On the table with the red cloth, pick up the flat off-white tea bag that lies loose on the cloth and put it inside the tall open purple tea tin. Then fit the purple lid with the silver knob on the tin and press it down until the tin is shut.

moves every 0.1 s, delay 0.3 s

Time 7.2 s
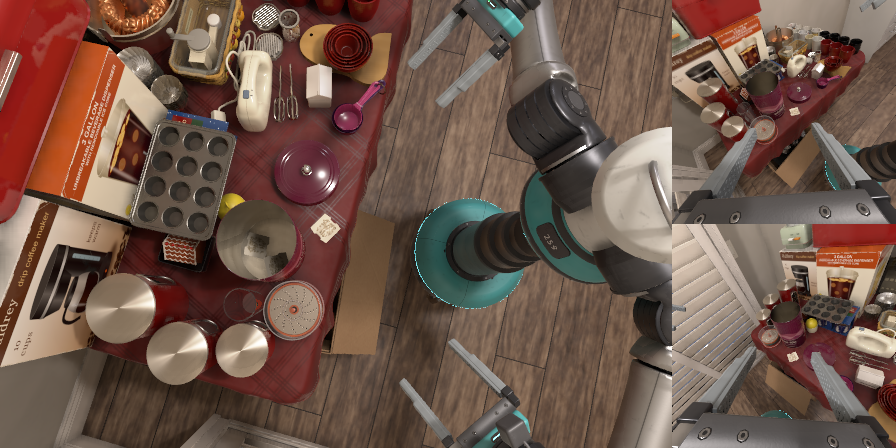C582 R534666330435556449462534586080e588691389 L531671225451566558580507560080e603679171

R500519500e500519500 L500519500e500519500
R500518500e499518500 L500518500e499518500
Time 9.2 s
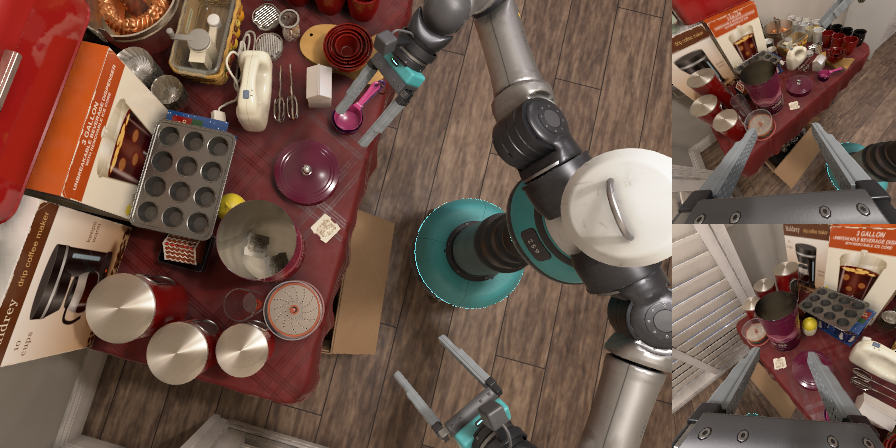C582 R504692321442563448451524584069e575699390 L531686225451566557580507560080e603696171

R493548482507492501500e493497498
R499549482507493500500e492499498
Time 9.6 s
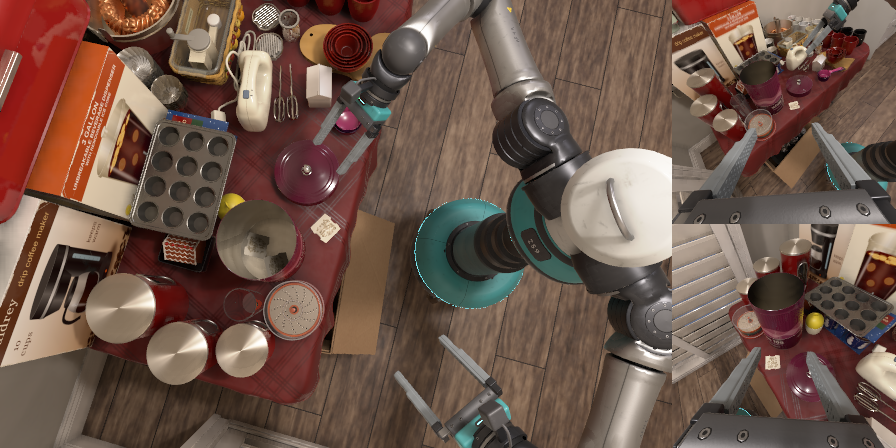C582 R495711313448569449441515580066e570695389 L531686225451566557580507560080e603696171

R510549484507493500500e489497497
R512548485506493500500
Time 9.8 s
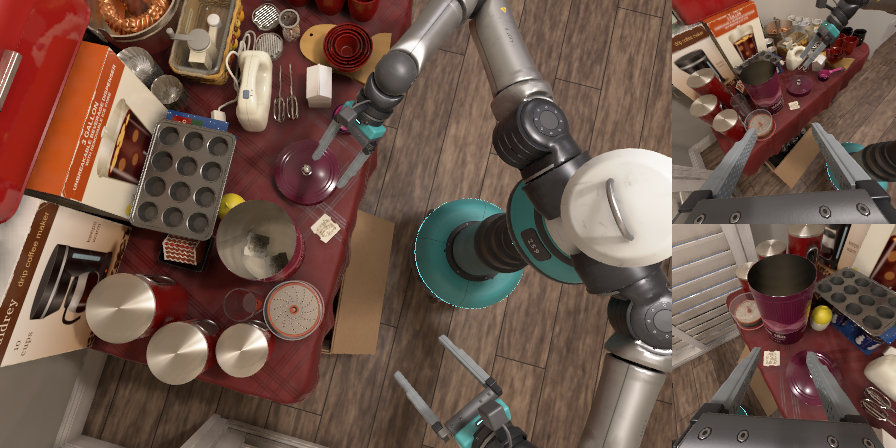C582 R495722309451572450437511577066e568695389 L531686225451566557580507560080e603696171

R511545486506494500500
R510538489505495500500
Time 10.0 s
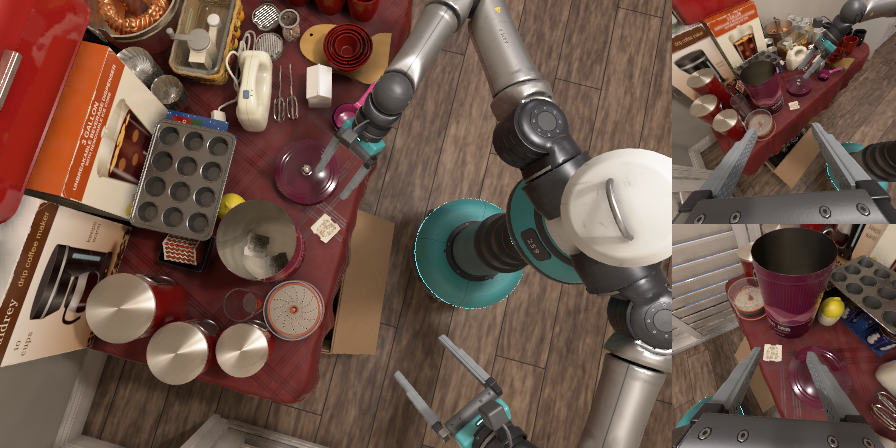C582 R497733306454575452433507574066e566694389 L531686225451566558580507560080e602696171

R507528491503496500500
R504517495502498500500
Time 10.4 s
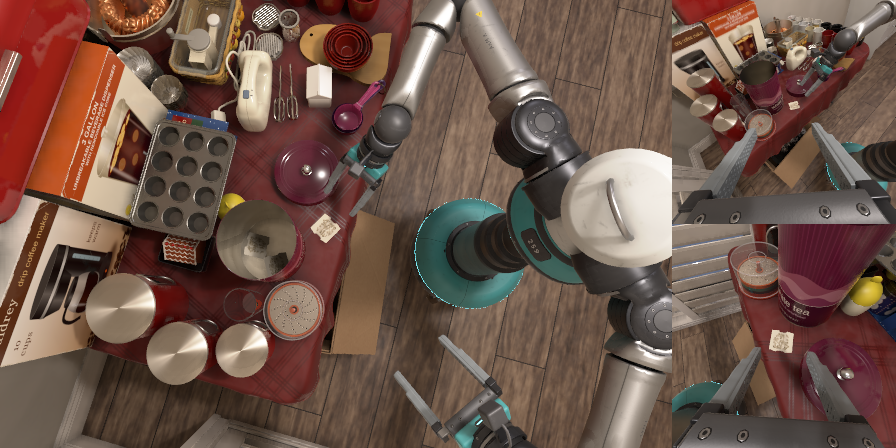C582 R501751300458578454427501568066e559693386 L531686225451566558580507560080e603696171

hold
hold
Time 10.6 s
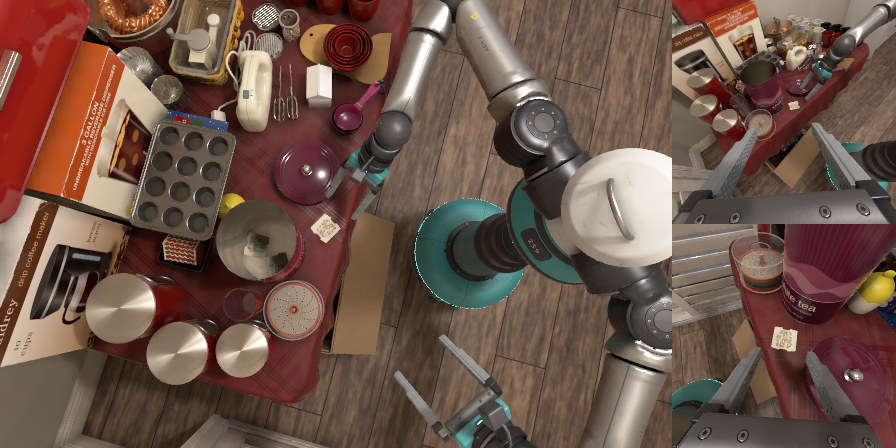C582 R502754299459579454426500567066e557693385 L531686225451566558580507560080e603696171

hold
hold
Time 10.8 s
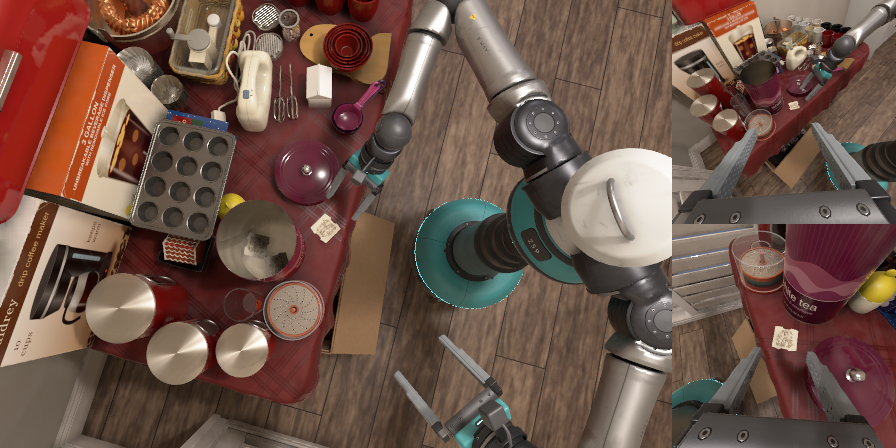C582 R502755299459579454426500567066e556693385 L531686225451566558580507560080e603696171

R494506495500500500473
R487514488501502500500
R480522481501503500500
R477526478500504500500
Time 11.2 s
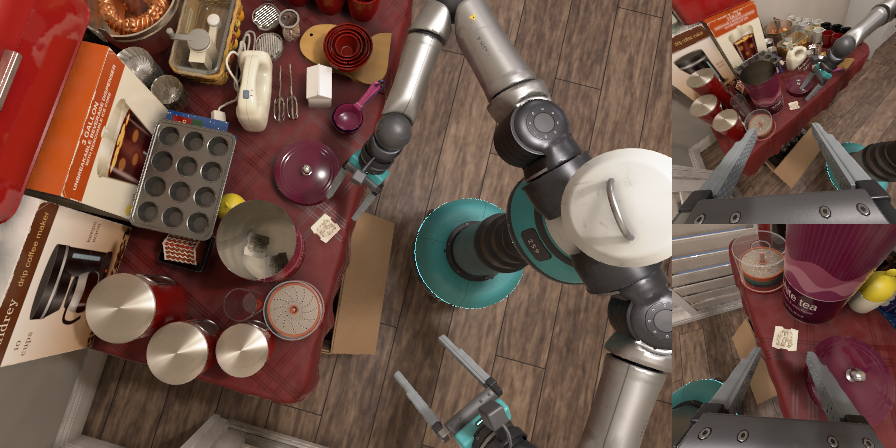C582 R502755299459579454426500567066e556693385 L531686225451566558580507560080e603696171

R481526482500504500500
R488524489
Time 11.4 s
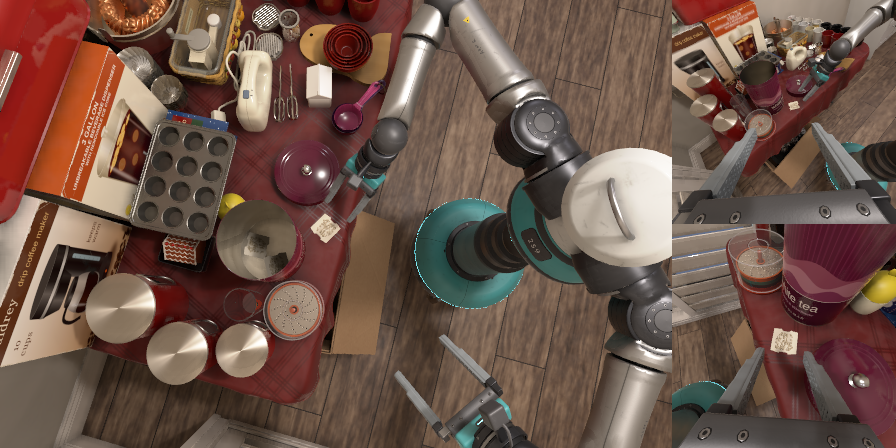C582 R499758296458579455427500568052e551692383 L531686225451566557580507560080e603696171

R495518495
R499514499
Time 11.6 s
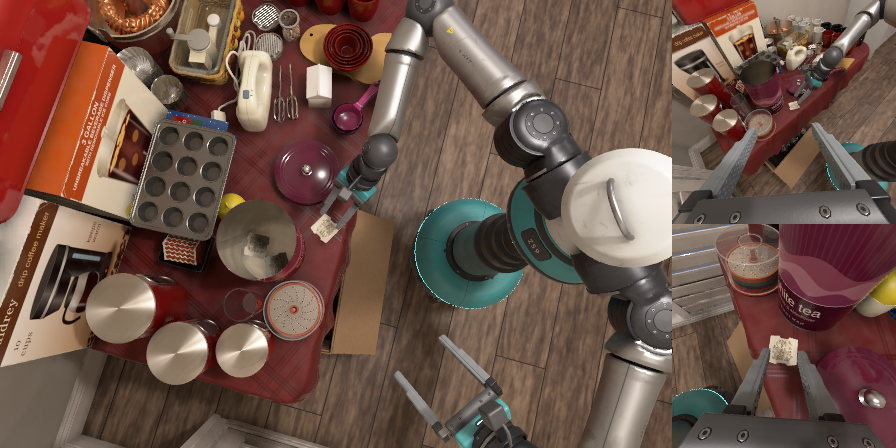C582 R494764291457579457429500570039e542693377 L531686225451566557580507560080e603696171

R500510500
R500506500
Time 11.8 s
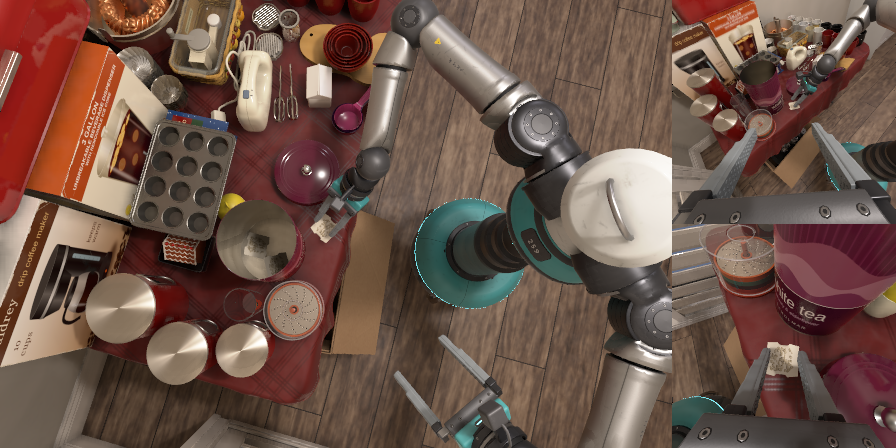C582 R491769289456579458430500572039e536694373 L531686225451566557580507560080e603696171

R500503500
hold
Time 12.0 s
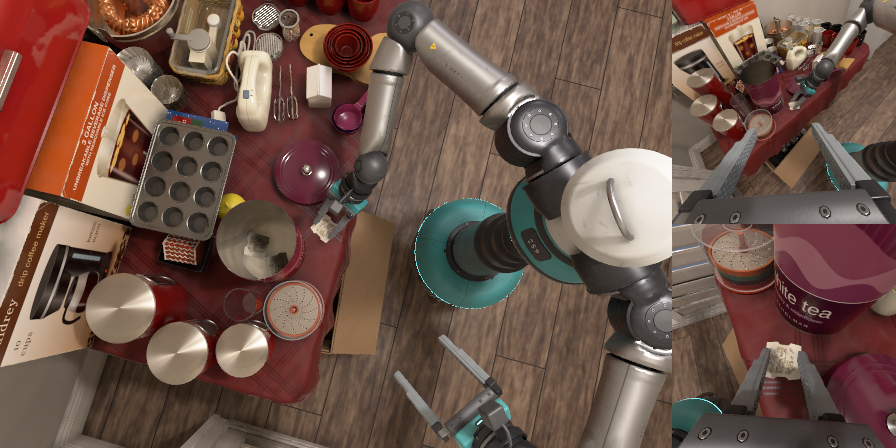C582 R491772288456579458430500572039e535694371 L531686225451566557580507560080e603696171

R501503500500500499497
R501503500500500499496
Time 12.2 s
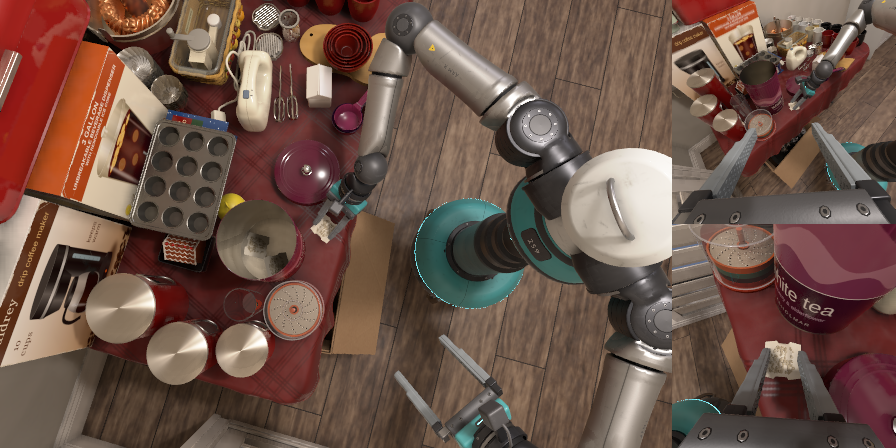C582 R491773288456579457430499571039e535695371 L531686225451566557580507560080e603696171

hold
R501503501500500499503
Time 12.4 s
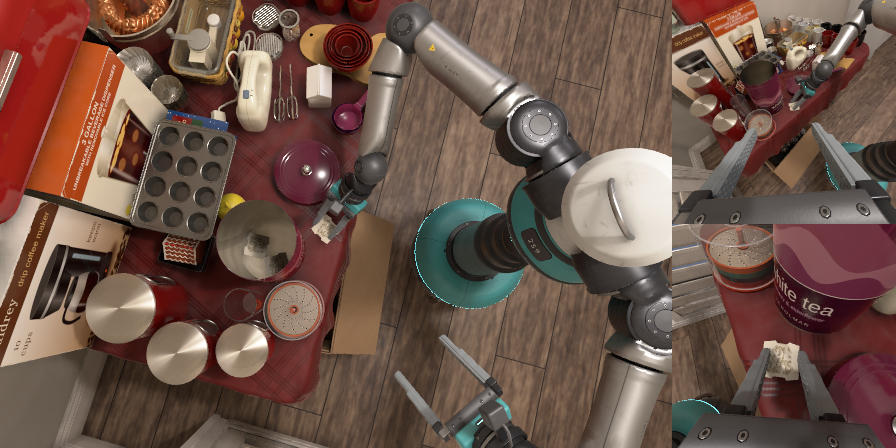C582 R491773288455579457430499572040e535695371 L531686225451566558580507560080e603696171

hold
hold
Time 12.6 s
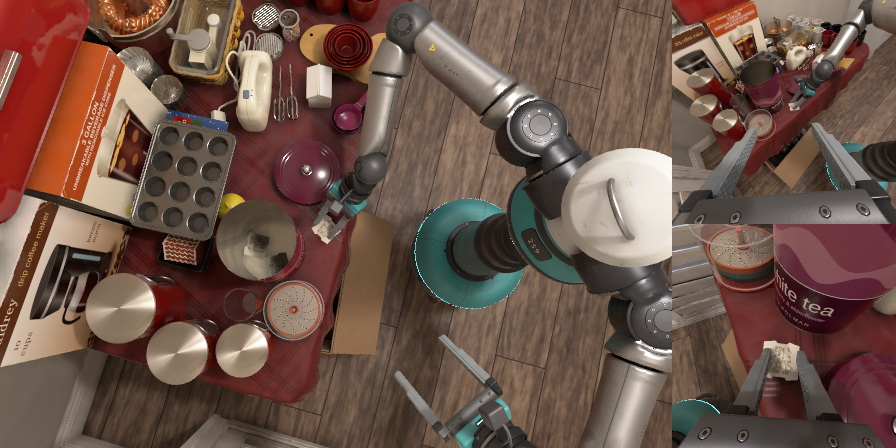C582 R491773288456579457430500571036e535695371 L531686225451566558580507560080e603696171

hold
hold
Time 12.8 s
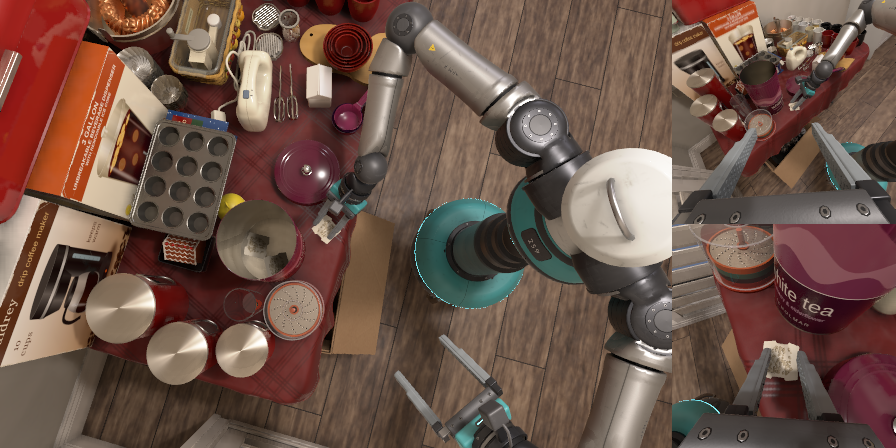C582 R491773288456578457430500571039e535695371 L531686225451566558580507560080e603696171

hold
hold
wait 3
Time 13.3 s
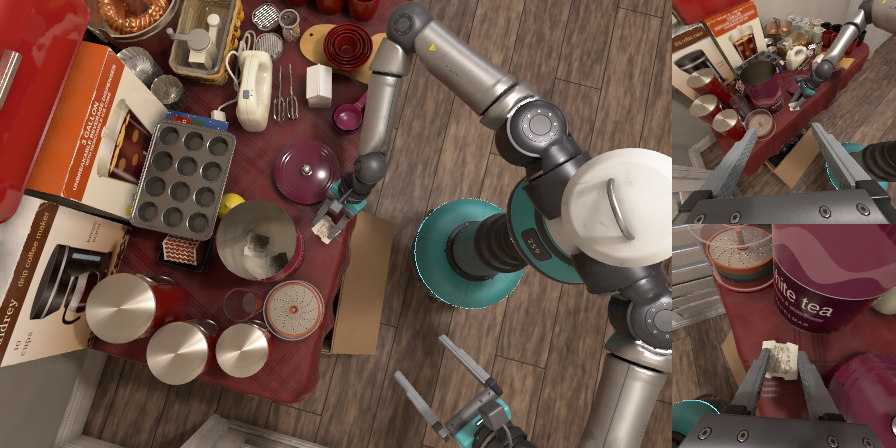C582 R491773288455578457430500571039e535695371 L531686225451566558580507560080e603696171

hold
hold
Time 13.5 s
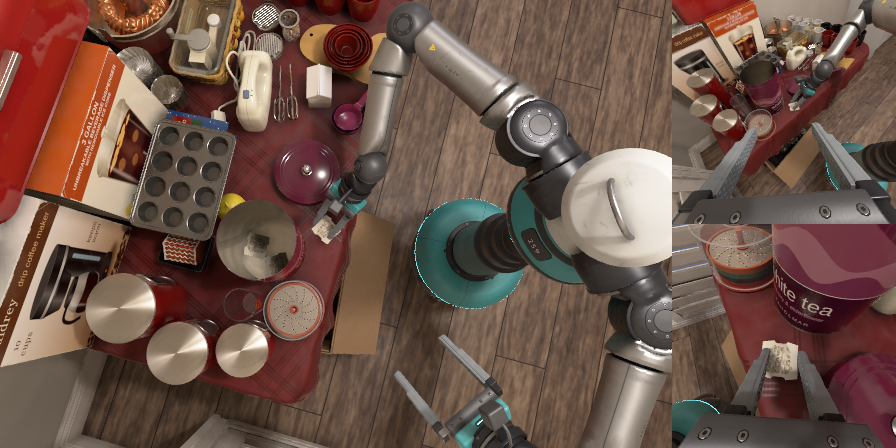C582 R491773288455578457430500571039e535695371 L531686225451566558580507560080e603696171

hold
hold
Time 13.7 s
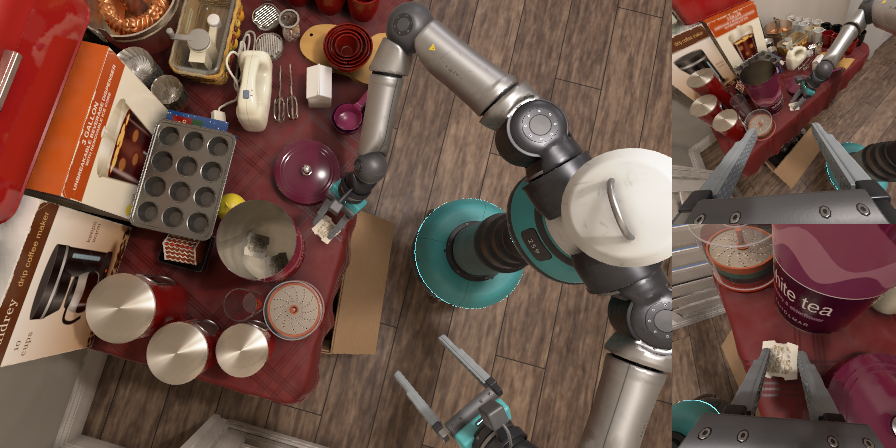C582 R491773288456578457430500571039e535695371 L531686225451566558580507560080e603696171

hold
hold
hold
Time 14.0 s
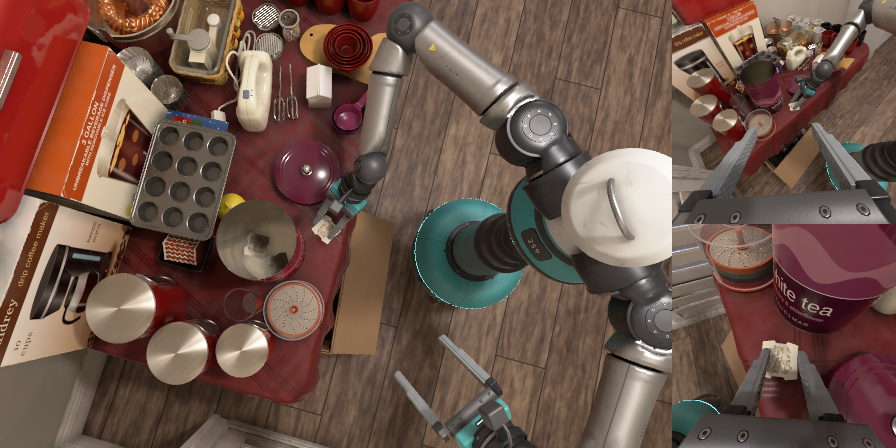C582 R491773288456578457430500571039e535695371 L531686225451566558580507560080e603696171

hold
hold
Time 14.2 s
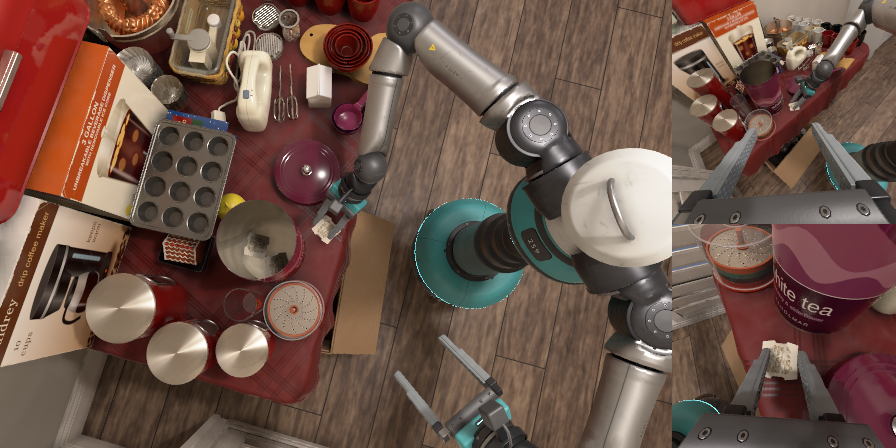C582 R491773288456578457430500571039e535695371 L531686225451566558580507560080e603696171

hold
hold
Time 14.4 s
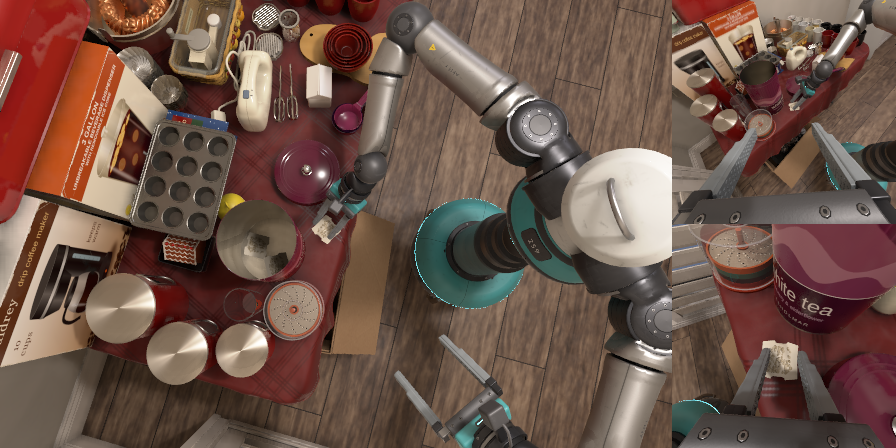C582 R491773288456578457430500571039e535695371 L531686225451566558580507560080e603696171

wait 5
R502503500501500499496
hold
R501503500500500499496
hold
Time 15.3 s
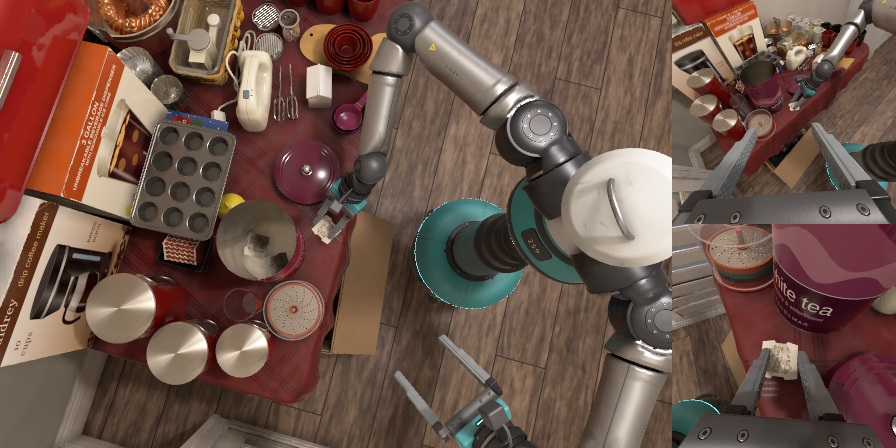C582 R491773288456578457430500571039e535695371 L531686225451566558580507560080e603696171

R501503501500501499496
hold
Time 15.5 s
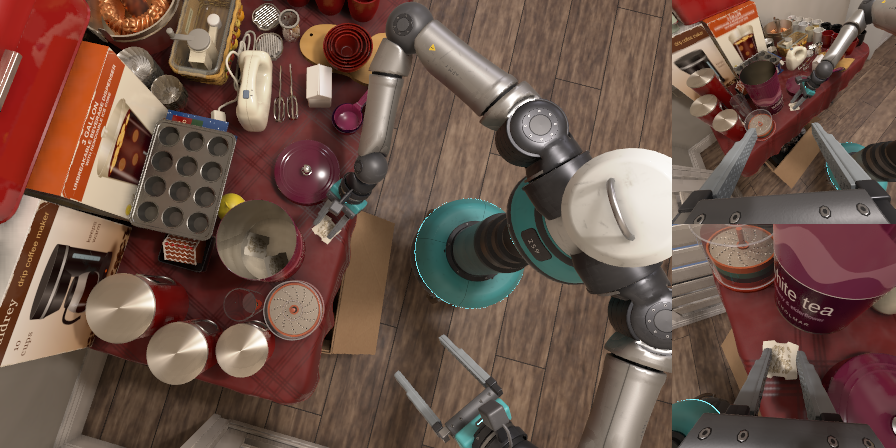C582 R491773288455579457430499571036e535695371 L531686225451566558580507560080e603696171

R502503501501500499496
hold
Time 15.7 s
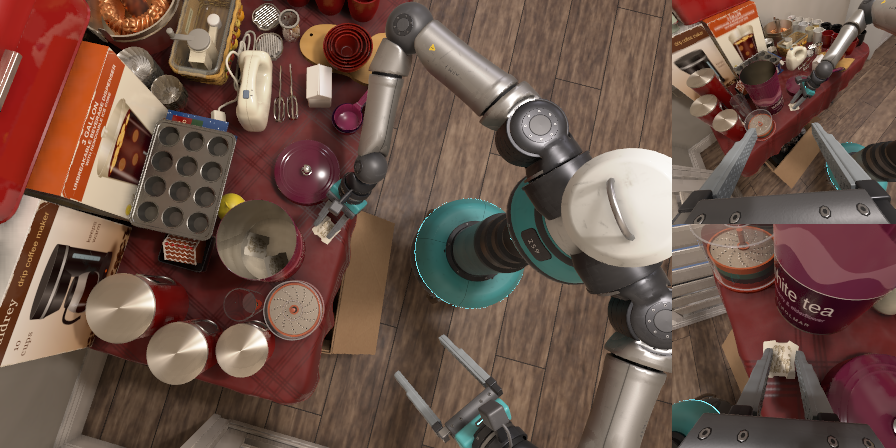C582 R491773288456578457430500571032e535695371 L531686225451566558580507560080e603696171

R501503501501500499496
R501503501
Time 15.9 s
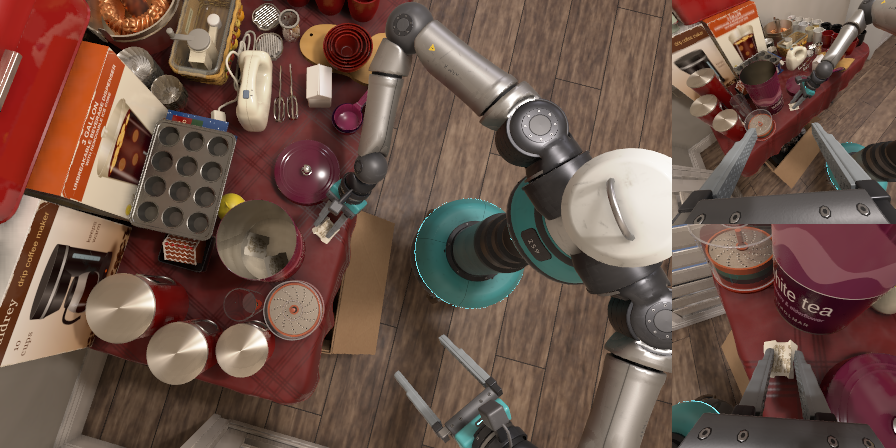C582 R491773288455578457430500572029e535695371 L531686225451566558580507560080e603696171

R500503501500500499496
hold
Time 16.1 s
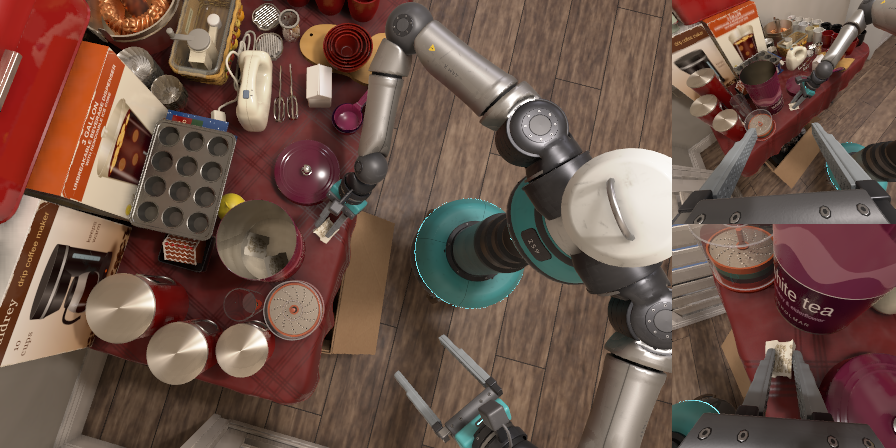C582 R491773288455579457430500572025e535695371 L531686225451566558580507560080e603696171

R499503502501501500496
hold
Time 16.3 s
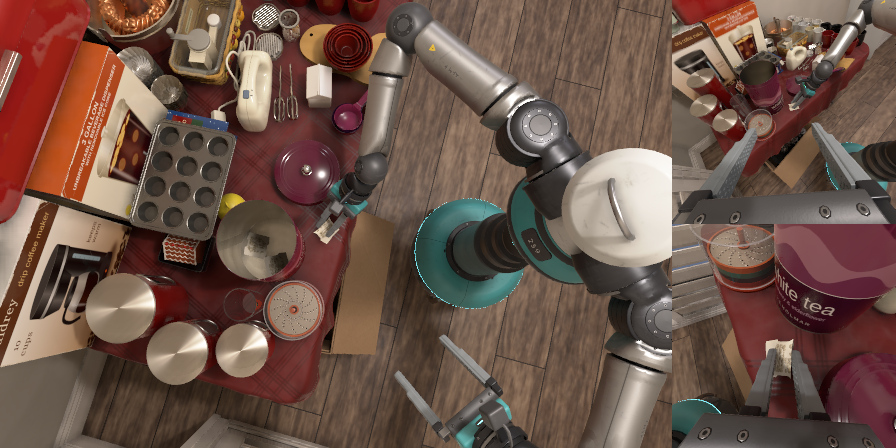C582 R491773288456579457430500572022e535695371 L532686225451566558580507560080e603696171

R499503502501500500496
hold
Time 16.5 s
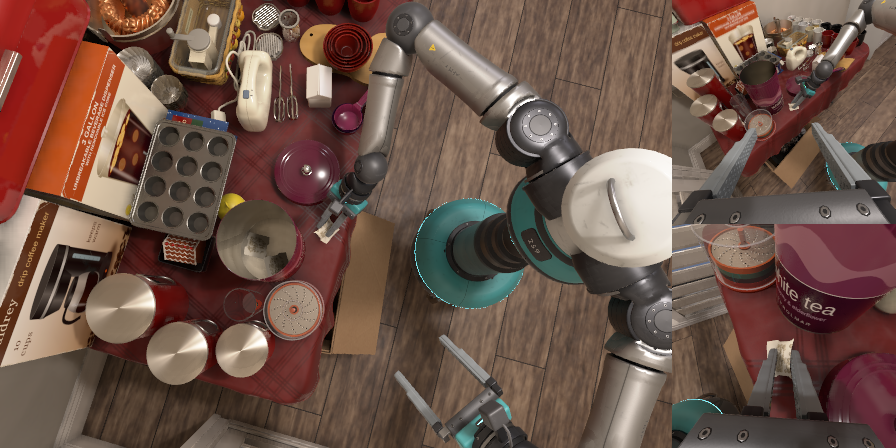C582 R491773288456579456430501571019e535695371 L531686225451566558580507560080e603696171

R499503502501501500497
hold
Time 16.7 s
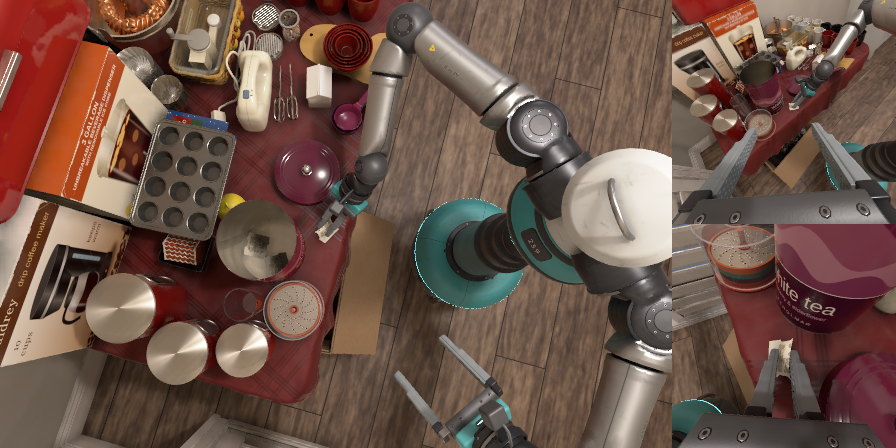C582 R491773288456579457430500572016e535695371 L531686225451566558580507560080e603696171

R499503502501500499497
hold
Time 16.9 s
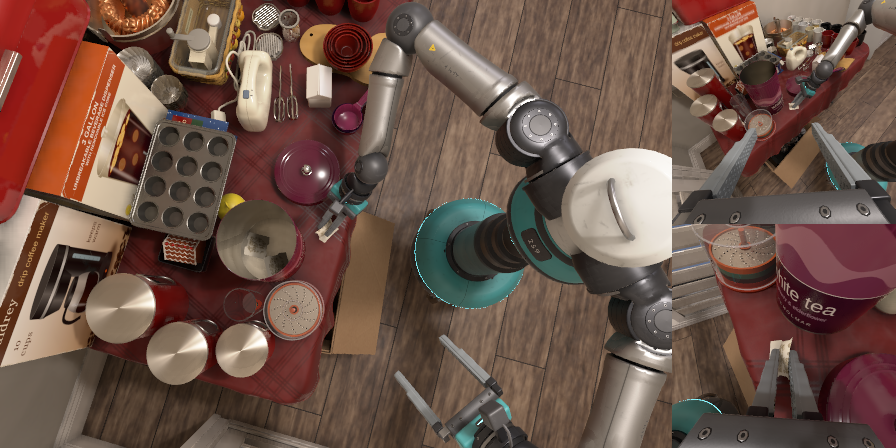C582 R491773288456579456430500571013e535695371 L531686225451566558580507560080e603696171

hold
R500495502
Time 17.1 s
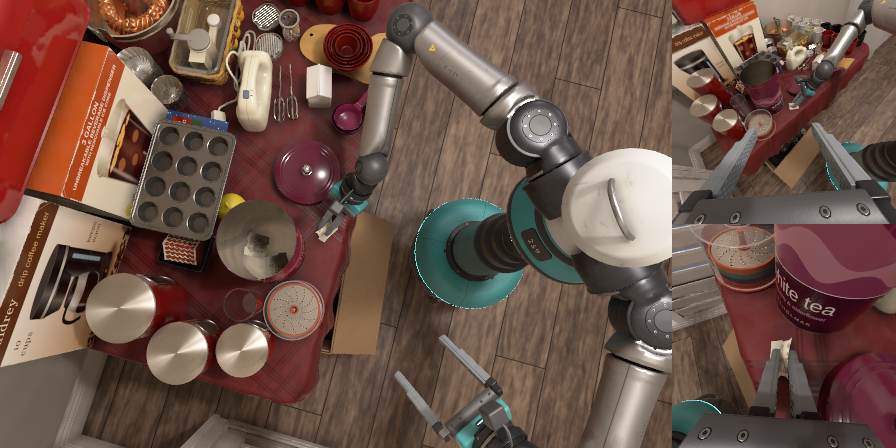C582 R491773288456578457430500572011e535695371 L531686225451566558580507560080e603696171

R500484502501500500497
R499468501501499500500
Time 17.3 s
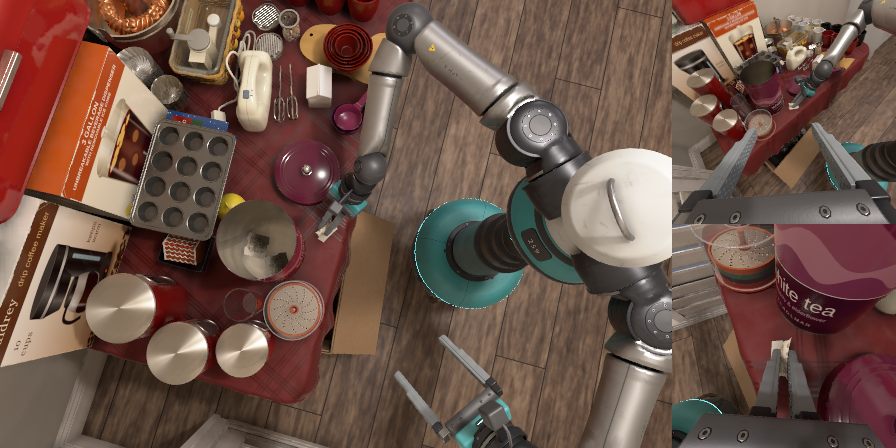C582 R491773288456579456430501571010e535695371 L531686225451566558580507560080e603696171

R500456500502498499500
R501452500503497498500
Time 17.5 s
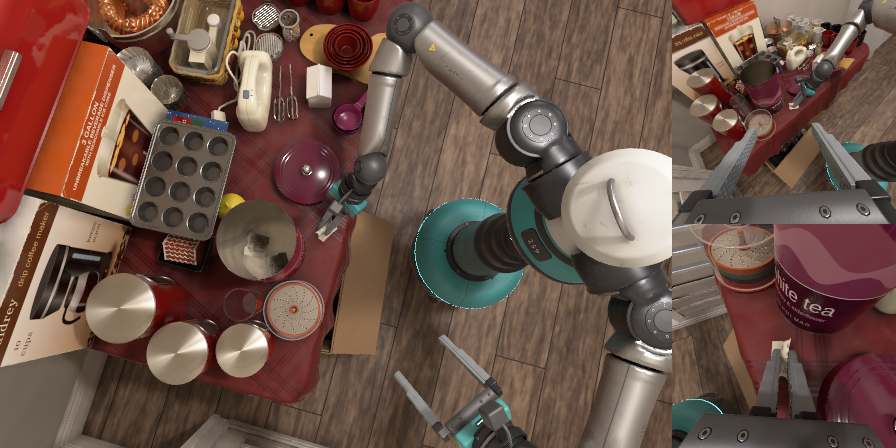C582 R491773288457579457430501572010e535694371 L531686225451566558580507560080e603696171

R501451500503496498500
R501451500504495498500
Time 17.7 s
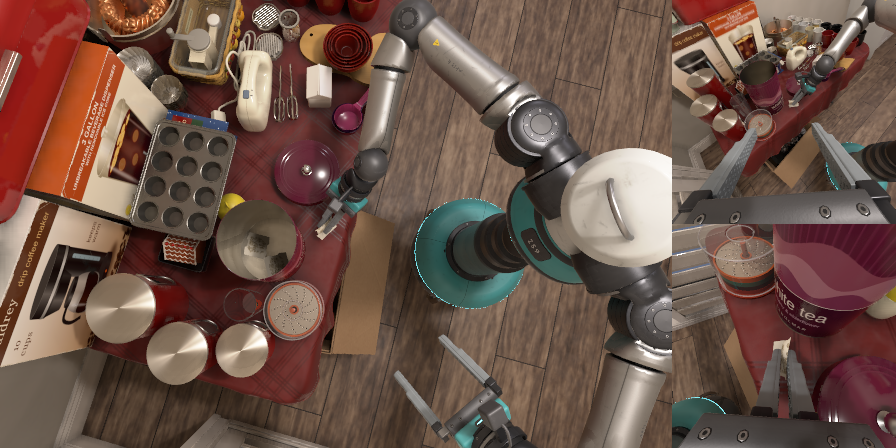C582 R491766288457579457430500571008e537693373 L531686225451566558580507560080e603696171

R501450500504494497500
R501450500504494497500
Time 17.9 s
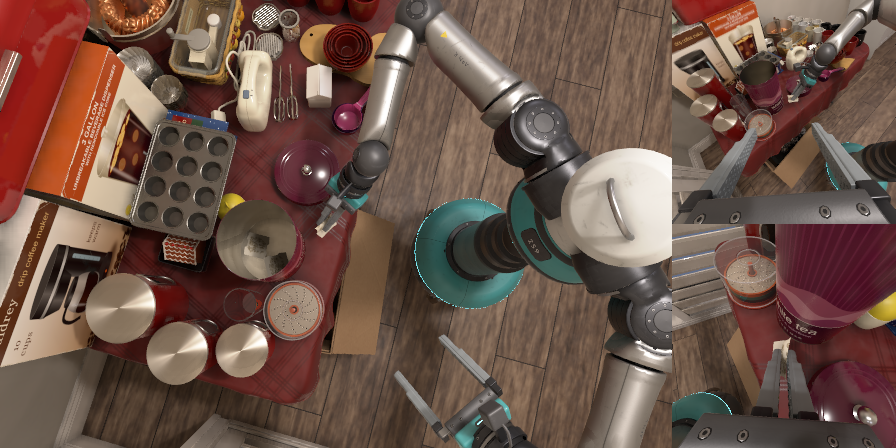C582 R491755288459581458428499570008e539691375 L531686225451566558580507560080e603696171

R501450500504495497500
R500451500504495497500e491484490
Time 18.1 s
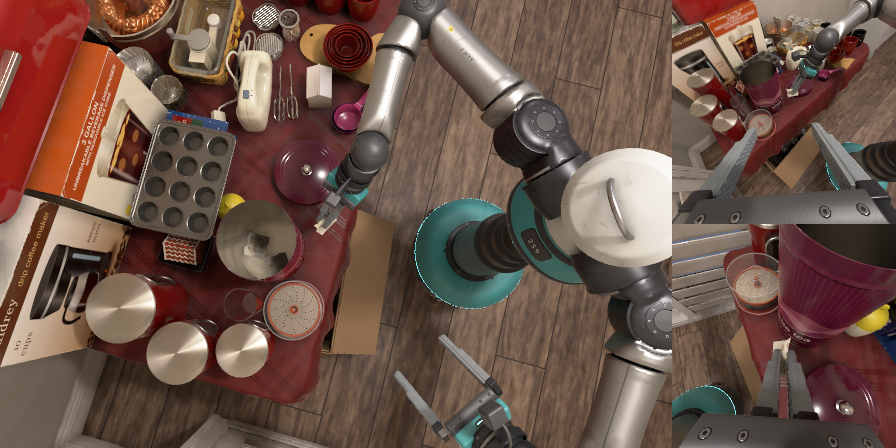C582 R491744288461582459426499567008e540690376 L531686225451566558580507560080e603696171

R498451499503495497500e489481488
R490454495504494497500e484477481
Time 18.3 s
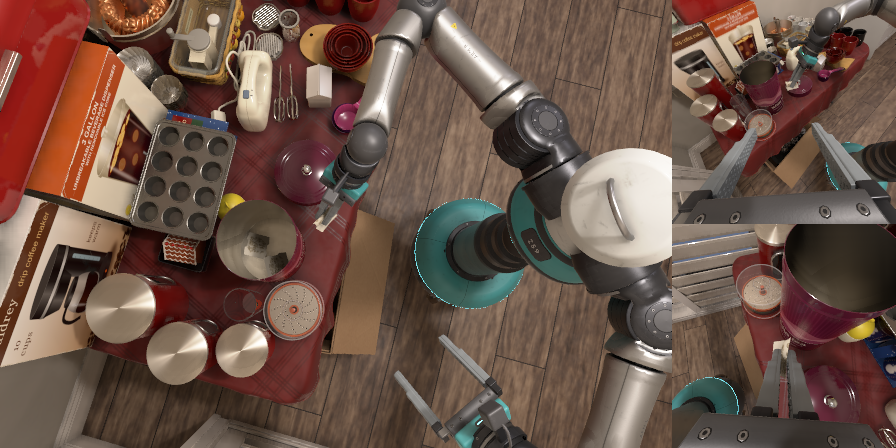C582 R492732288465585459423498563008e539687375 L531686225451566558580507560080e603696171

R480460490505493497500
R468472485505494497500
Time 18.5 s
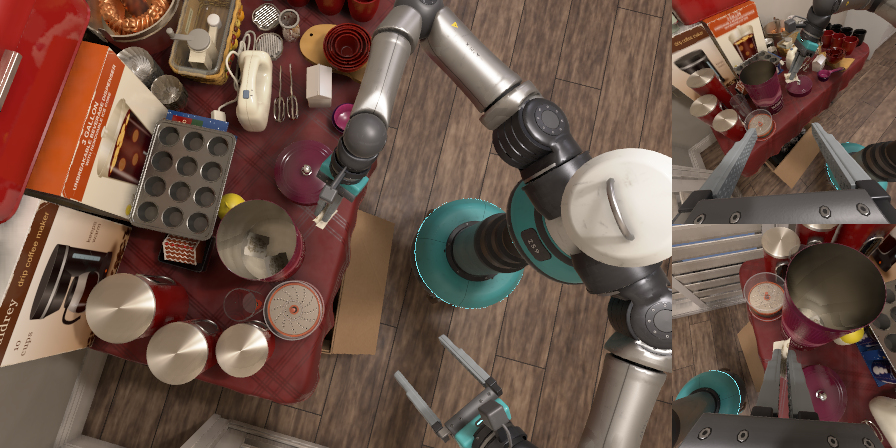C582 R492722288469586461420498560008e537684373 L531686225451566558580507560080e603696171

R459486482504495497500
R455497480503495497500
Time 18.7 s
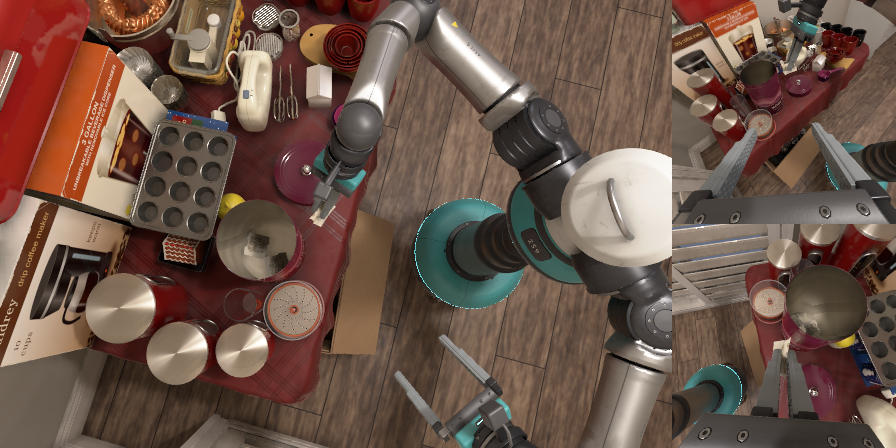C582 R490711288472588462418499557008e533679369 L531686225451566558580507560080e603696171

R455502480503495498500
R462503484503496499500
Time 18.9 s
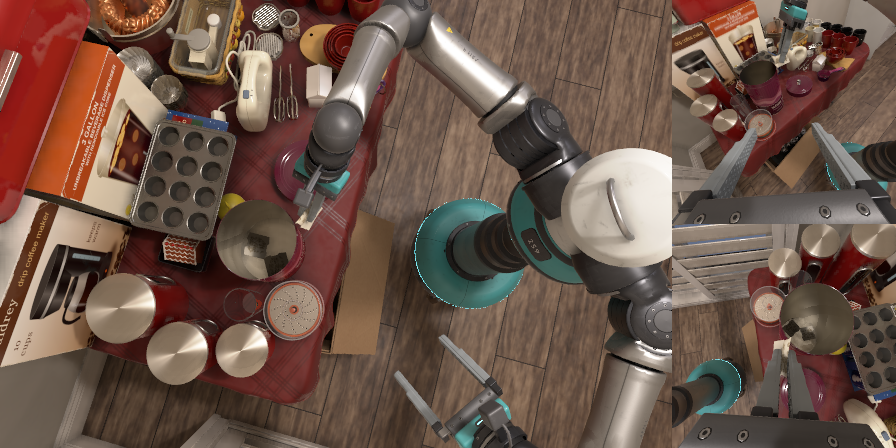C582 R484704284477590464415499552008e528674361 L531686225451566557580507560080e603696171

R471502488502498500500
R481502493501499501500
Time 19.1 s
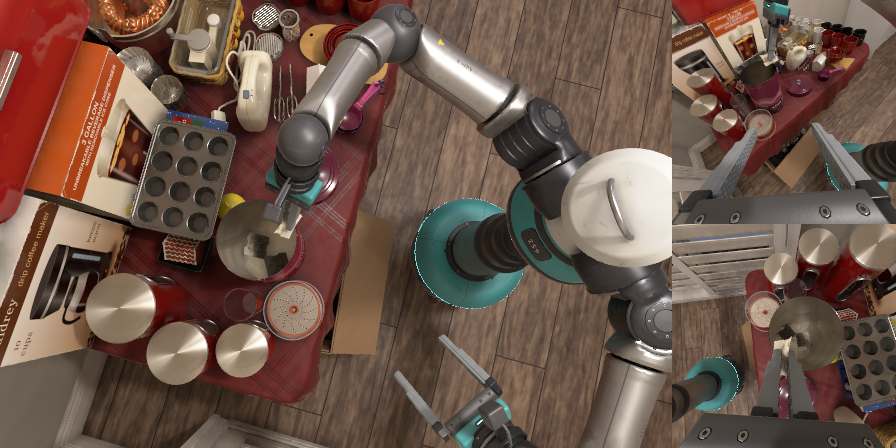C582 R474703280481592465413500548008e523671352 L531686225451566557580507560080e603696171

R489502496
hold
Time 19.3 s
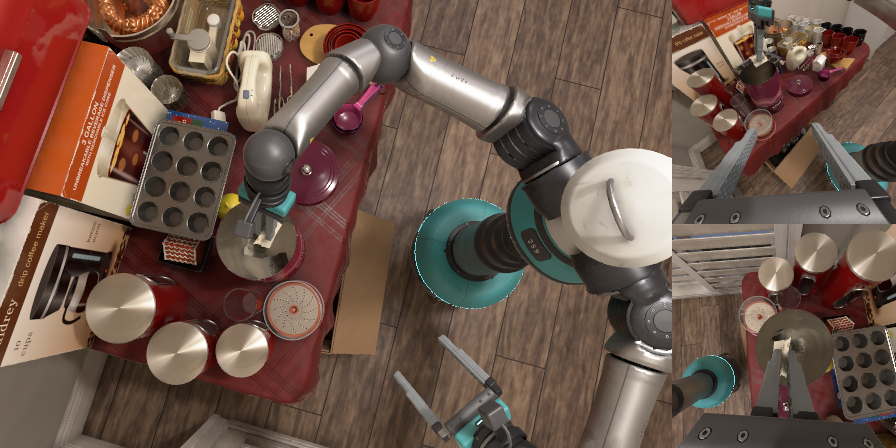C582 R466704276484593467411501545008e519670343 L531686225451566557580507560080e603696171

R498500500
R499500500500500500500
